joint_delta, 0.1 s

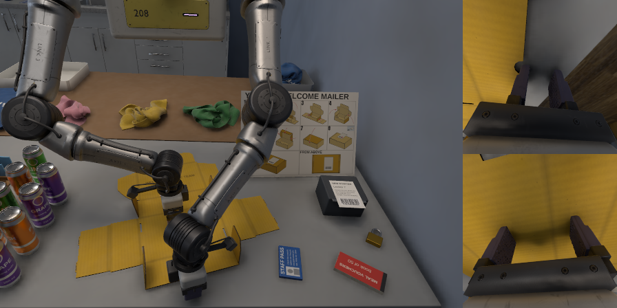R joints 37 17 -95 90 37 -73 -17, 314 -15 15, 0 0 -100, -98 -18 0, 85. L joints 50 2 -88 43 59 -61 -32, 541 33 18, 2 0 -100, 98 19 2, 33. Torso joints 543. Base. Camera 907 42 664, -80 14 -59, 14 99 6

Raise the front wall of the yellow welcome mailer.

R498498500490499507496501 L506528499570496470531502 B500500500
